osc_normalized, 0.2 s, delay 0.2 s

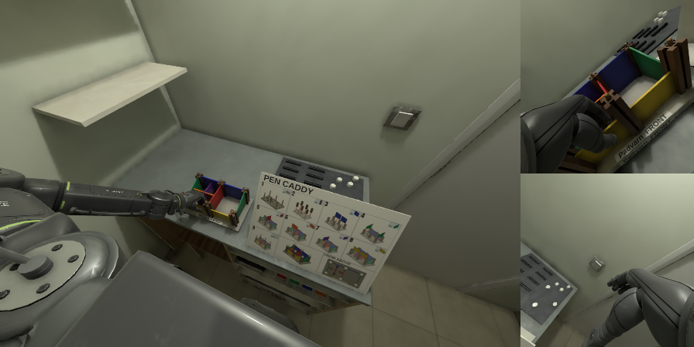R 526 -265 567, 0 0 -100, 100 0 0, 81, tips 13 -10 103, 18 89 104, 3 90 105, -11 90 102, -24 88 86. L 361 390 60, 6 -9 -99, -100 3 -6, 7, tips 12 -31 105, 19 -51 105, 6 -50 105, -9 -36 47, -18 -35 43. Base. Head 23 49. Camera 125 31 679, 61 26 -75, 39 -92 0

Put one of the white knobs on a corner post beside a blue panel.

[0.000, 0.000, 0.000, 0.000, 0.000, 0.000, -1.00, 0.000, 0.000, 0.000, 0.000, 0.000, 0.000, 0.000, 0.000, 0.000, 0.000, 0.000, 0.000, 0.000, 0.000, 0.000, 0.036, 0.032, 0.139, 0.004, 0.002, -0.101, 0.11, 0.000, 0.000, 0.000, 0.006, 0.022, 0.001, 0.000, 0.006, 0.005, 0.000, 0.003, 0.024, 0.002, 0.009, 0.023, 0.000, 0.000, 0.000, 0.000, 0.000]
